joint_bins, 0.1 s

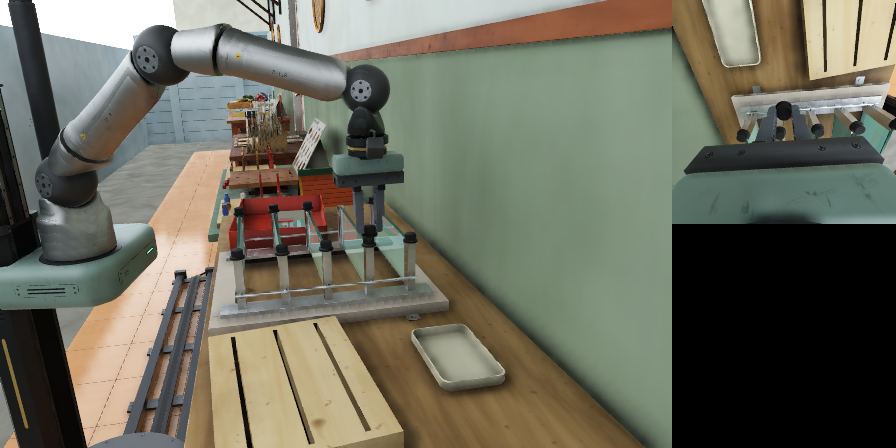R joints 24 47 11 61 -8 73 -114, 663 -211 996, 1 0 -100, -98 -18 -1, 20. Torso joints 501. Base. Camera 623 -1026 1253, -2 95 -30, 100 1 -4

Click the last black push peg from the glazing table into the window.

122 122 129 139 128 123 136 1 128 128 128 128
